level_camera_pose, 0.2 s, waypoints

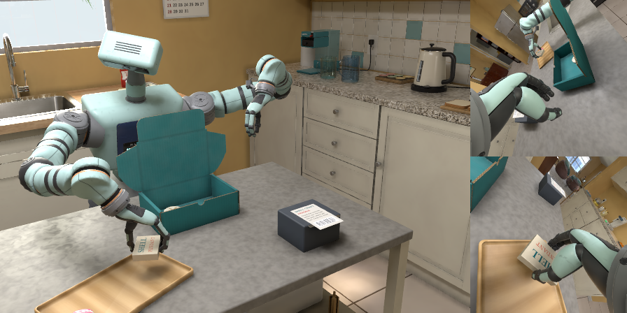R -213 527 868, 0 100 0, 100 0 3, 50, tips 13 8 104, 18 70 105, 4 71 105. L 47 398 1313, 0 100 0, 47 0 88, 26, tips 13 -20 104, 18 -58 105, 3 -58 105. Base. Camera 605, -1 34 94, 100 3 0
R447632467500600500600500503050t500500500i500500500m500500500 L512600578500600500547500588026t500500500i500500500m500500500 B500500500

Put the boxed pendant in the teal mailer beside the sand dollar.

R442622473500600500599500513035t501517498i500489499m500493499
